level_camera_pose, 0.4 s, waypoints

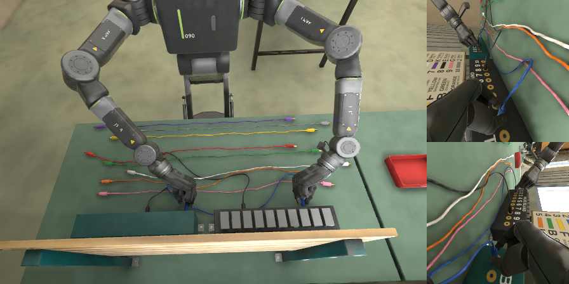R -114 748 186, 4 69 -72, 100 -1 5, 2, tips 15 35 124, 16 58 125, 7 45 63, -10 42 56, -22 42 51. L 281 748 197, -1 69 -72, 100 2 1, 3, tips 15 -34 125, 16 -57 126, 6 -45 62, -10 -43 56, -22 -41 51. Base. Camera 809, -3 87 50, 100 3 0
R472687297504569428600499505002t500500500i500500500m500500500r500500500l500500500 L570687299499569428600502501003t500500500i500500500m500500500r500500500l500500500 B500500500

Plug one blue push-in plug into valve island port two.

R472687296504569428600499505000t503523491i504479491l501499500 L570687298499569428600502500000t500485495i502514495
